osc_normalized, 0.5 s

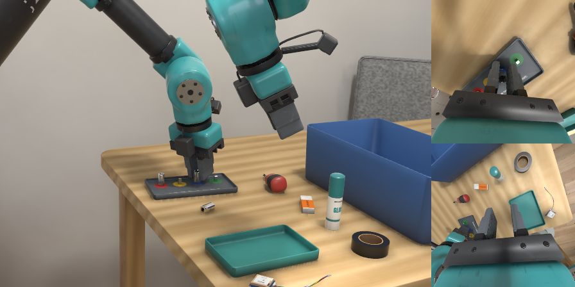R 620 -187 195, 43 -21 -88, -60 -79 -10, 30. L 696 67 32, 26 4 -97, 16 -99 0, 17. Camera -63 -667 403, 71 65 -29, 68 -73 4

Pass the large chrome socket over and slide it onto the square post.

[0.000, 0.000, 0.000, 0.000, 0.000, 0.000, 0.37, 0.000, 0.000, 0.000, 0.000, 0.000, 0.000, 0.31]
